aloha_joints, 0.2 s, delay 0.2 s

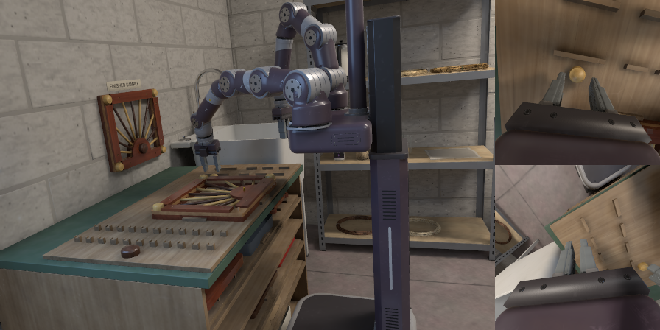R joints 32 10 30 124 0 16 -15, 283 -329 156, -1 0 -100, 29 96 0, 14. L joints -30 81 -5 49 18 46 109, 558 -151 62, 4 -28 -96, -100 -2 -4, 47. Torso joints 693. Base. Camera -188 1314 435, 36 -90 -22, -93 -35 -10
[-0.515, 1.421, -0.095, 0.859, 0.319, 0.801, 1.897, 0.50, 0.559, 0.179, 0.523, 2.168, 0.002, 0.277, -0.267, 0.15, 0.693, 0.000, 0.000, 0.000]

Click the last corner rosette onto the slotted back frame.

[-0.529, 1.568, -0.124, 0.698, 0.288, 0.841, 1.941, 0.50, 0.559, 0.178, 0.523, 2.169, 0.002, 0.277, -0.267, 0.15, 0.693, 0.000, 0.000, 0.000]
